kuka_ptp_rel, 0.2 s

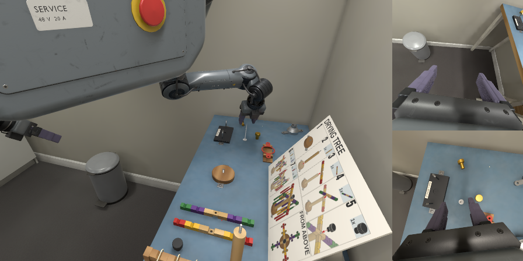R joints 34 4 111 102 63 -83 38, 118 -629 120, 37 -27 -89, -61 -80 -1, 50. L joints 36 34 -48 84 -62 -11 -138, 508 84 180, 13 -62 -77, -94 -33 11, 94. Torso joints 680. Camera -340 95 587, 64 -56 -53, -67 -74 -3

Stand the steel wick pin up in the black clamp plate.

R: PTP_REL {A1 0.44, A2 0.73, A3 0.78, A4 -0.52, A5 -0.40, A6 0.69, A7 -0.22}
